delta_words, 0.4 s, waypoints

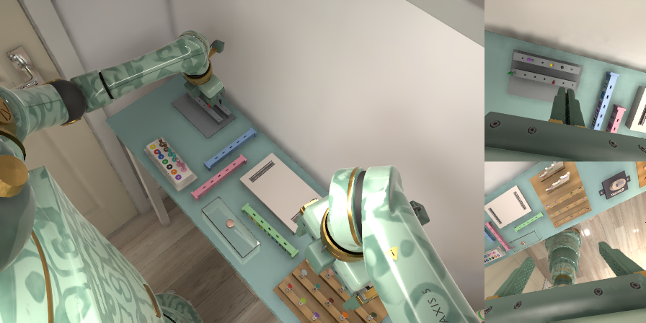R 127 565 156, 0 100 0, 48 0 -88, 110. L -77 837 676, 16 98 14, 68 -1 -73, 3. Base. Camera 932, 1 87 50, 100 -1 0

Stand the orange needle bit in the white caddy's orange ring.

R right 0 L left 35 up 9 near 70 cw 1 open 1 B500500500
